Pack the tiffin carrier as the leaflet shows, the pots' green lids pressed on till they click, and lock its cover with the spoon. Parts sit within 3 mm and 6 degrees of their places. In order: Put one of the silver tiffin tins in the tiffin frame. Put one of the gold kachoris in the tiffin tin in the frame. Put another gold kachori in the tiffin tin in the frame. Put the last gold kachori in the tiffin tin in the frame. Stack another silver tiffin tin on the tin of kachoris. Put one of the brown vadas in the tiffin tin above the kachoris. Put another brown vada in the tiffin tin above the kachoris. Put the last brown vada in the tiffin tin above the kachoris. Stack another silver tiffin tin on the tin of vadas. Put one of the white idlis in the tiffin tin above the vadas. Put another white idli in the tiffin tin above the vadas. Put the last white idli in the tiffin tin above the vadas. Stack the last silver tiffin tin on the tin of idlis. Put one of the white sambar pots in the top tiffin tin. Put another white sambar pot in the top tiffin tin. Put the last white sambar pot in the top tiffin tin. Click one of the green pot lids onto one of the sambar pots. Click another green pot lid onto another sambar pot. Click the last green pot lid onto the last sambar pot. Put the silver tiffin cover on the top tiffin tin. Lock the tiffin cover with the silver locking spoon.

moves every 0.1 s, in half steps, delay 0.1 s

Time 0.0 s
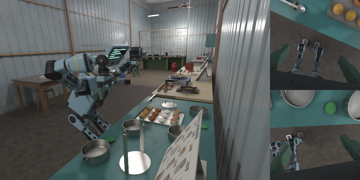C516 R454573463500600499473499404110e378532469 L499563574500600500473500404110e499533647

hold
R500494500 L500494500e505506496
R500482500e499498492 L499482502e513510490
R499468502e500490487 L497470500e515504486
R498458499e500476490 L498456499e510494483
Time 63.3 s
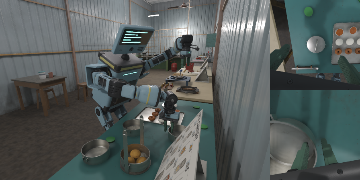C516 R548629447500600500412500547028e473557448 L602544555501600500435500424110e587521624

hold
R500498500500500500472
hold
R500500500
hold
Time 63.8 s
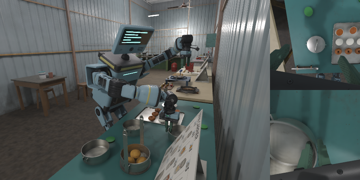C516 R548629447500600500412500547005e473557448 L602544555501600500435500424110e587521624

hold
hold
R500488500500498500500
R500466500
R498438496501496498500
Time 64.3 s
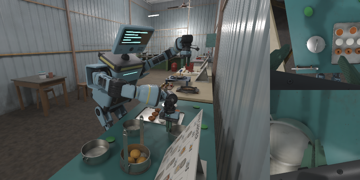C516 R548628447499600500411500546003e473557448 L602544554501600500435500424110e587521624

R493414492501492498500
R486404485500490500500e482448491
R479404474500488500500
R470410463500486500500
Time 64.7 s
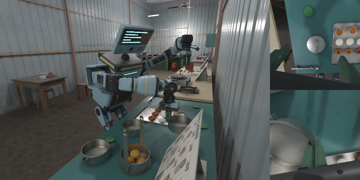C516 R546609445500600500408500540003e470548447 L602544554501600500435500424110e587521624

R463420452500484500500
R456428442498482499500
R451438436498482499500
R447444433500482500500e457474488
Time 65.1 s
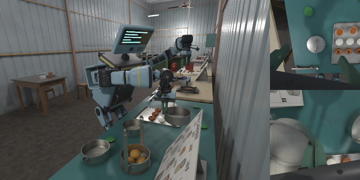C516 R537592433500600500404500528003e462541444 L602544554501600500435500424110e587521624

R446448432500482500500e463474490
R445448429500482500500e463480492
R445448429500482500500e472482494
R447450431498482499500e474484495
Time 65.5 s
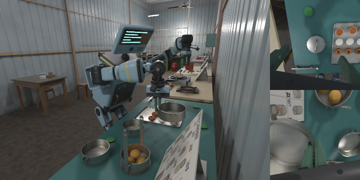C516 R525580418500600501401500515003e453536441 L602544554501600500435500424110e587521624

R449450432498482499500e478482499
R456456442498484499500
R467470460499490502500
R481482476499494502500
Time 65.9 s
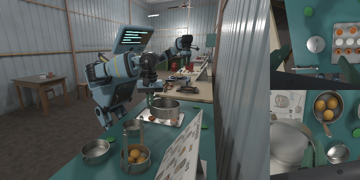C516 R515571405500600501400500502003e449532441 L602544554501600500435500424110e587521624

hold
hold
R502498501
R500498500
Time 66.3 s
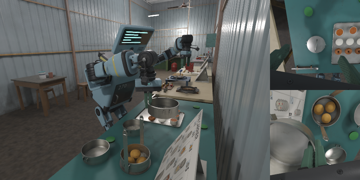C516 R513569403499600500400499500003e449532441 L602544554501600500435500424110e587521624

R488498499500506497500
R468500499500514497500
R442498497501526498500
R421498496501538498500
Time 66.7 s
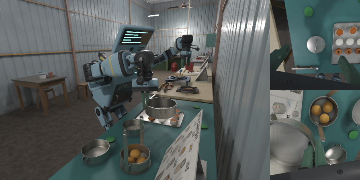C516 R508569403500600500400500508003e445532440 L603544554501600500435500424110e587521624

R409500495501542498500
R406502495502544501500
R418508496502540501500
R437516498501530498500e439510502
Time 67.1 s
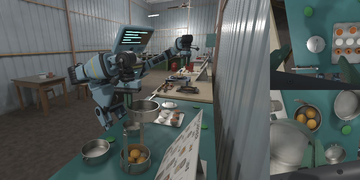C516 R489569402500600500408500539003e426534438 L602544554501600500435500424110e587521624

R461522498500520500500
R484526498
R497528500
R500524500
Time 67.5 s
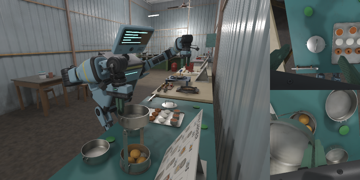C516 R482575401500600500413500550003e417537438 L602544555501600500435500424110e587521624

R500516500
hold
hold
hold
R501514498
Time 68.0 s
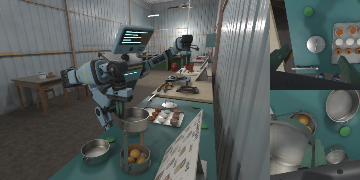C516 R482578401500600500413500550003e416539438 L602544554501600500435500424110e587521624

R501532498
R500542500
R502544501
R502552501
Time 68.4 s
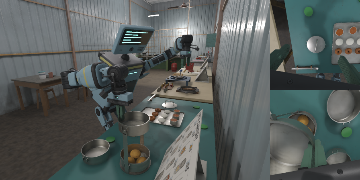C516 R482584401500600500413500550003e415541438 L602544554501600500435500424110e587521624

R502566501e494516498
R500574500e493518500
R502578501500500497500e497522498
R502578501
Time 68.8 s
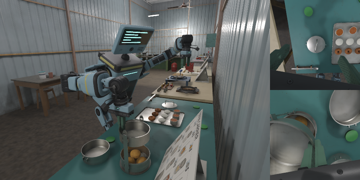C516 R482597401500600500413500550003e414545438 L602544554501600500435500424110e587521624

R502570501
R502554501
R503536500
R503524500
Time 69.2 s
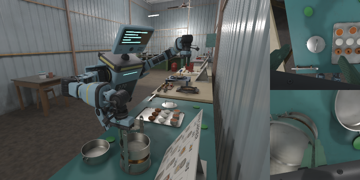C516 R482613401501600500413501550003e414550437 L602544554501600500435500424110e587521624

R502520501
R502512501
hold
hold
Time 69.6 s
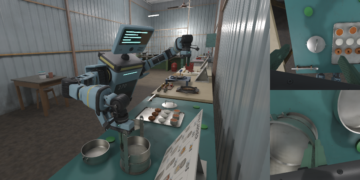C516 R482617401501600499413501550003e414551437 L602544555501600500435500424110e587521624

R500504497501500498509
R500502497
R502502497
R506502499
R506502505
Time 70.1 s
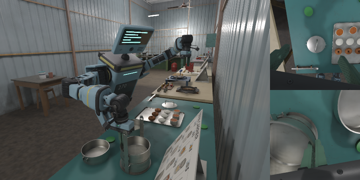C516 R482617401501600500413501550004e414551437 L602544555501600500435500424110e587521624

R506502509500500500509
R503502510
R499502504
R498502499
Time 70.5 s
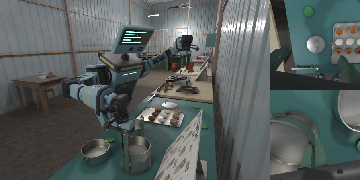C516 R483617402501600500414501550004e414551437 L602544554501600500435500424110e587521624

R498502493
R498502493
hold
hold
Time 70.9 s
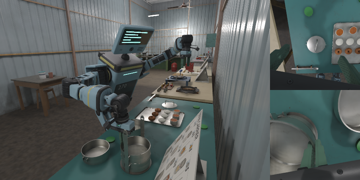C516 R483617402501600500413501550004e415551437 L602544555501600500435500424110e587521624

R500500500
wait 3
R500500500500500500540
R500500500500500500540
R501500498500500500540
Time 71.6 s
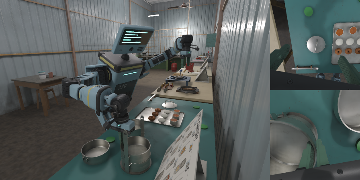C516 R482617402501600500414500550015e415551437 L602544555501600500435500424110e587521624

R500500500500500500539
R500500500
hold
hold
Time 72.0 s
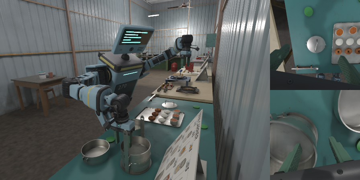C516 R482617402501600500414500550062e415551437 L602544555501600500435500424110e587521624

hold
R500492500
R498470499
R499444502
R503422510500498500500
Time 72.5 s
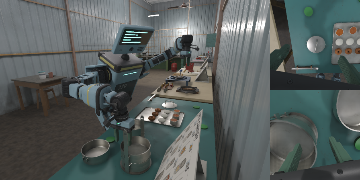C516 R482612401501600500414501550062e414551437 L602544554501600500435500424110e587521624

R511420526500496500500
R521440548502492501500
R531468568503488500500e508486499
R541494586504488498500e511492498
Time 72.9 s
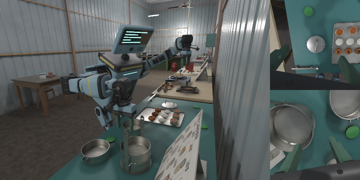C516 R486598409501600501411500546062e414546438 L602544555501600500435500424110e587521624

R544512595504486498500e517496498
R544524595503486500500
R544530595504486498500
R544532595506486499500
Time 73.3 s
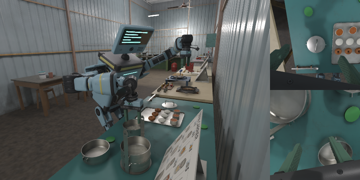C516 R496601430502600503407501537062e417545437 L602544555501600500435500424110e587521624

R543528592506486499500
R543528592504484498500e550502497
R544530595504484498500e556500499
R544528595506486499500e562506501
